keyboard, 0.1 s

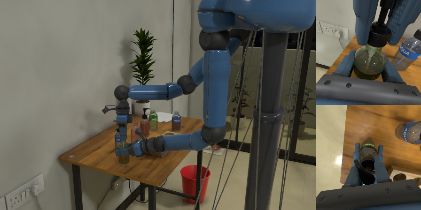R -167 608 1421, 0 100 0, 1 0 100, 30. L -181 683 1426, -91 29 29, 30 0 95, 60. Base. Camera 1500, 0 30 95, 100 -1 0

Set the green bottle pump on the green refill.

R> f1 x30 L> x10
